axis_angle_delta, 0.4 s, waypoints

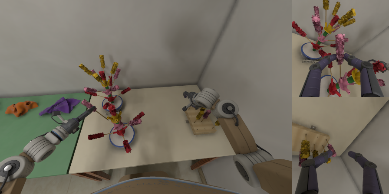R 499 -313 236, 60 -13 -79, 72 52 46, 41, tips 0 -29 146, 0 28 146. L 448 235 294, 83 -53 -18, -28 -67 68, 14, tips 0 15 145, 0 -16 146. Base. Head -6 49. Camera 92 -8 764, 66 -7 -75, -10 -99 0

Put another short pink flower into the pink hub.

right position: 2.7 -4.7 -1.5; rotation: -0.81 0.18 0.55 25.2; gripper: 4.1; thumb: 0.0 0.0 0.0; index: 0.0 0.0 0.0
left position: 0.0 0.0 0.0; rotation: 0.35 -0.67 -0.66 0.1; gripper: 0.0; thumb: 0.0 -0.7 -0.3; index: 0.0 1.1 -0.4
head: -0.1 0.1
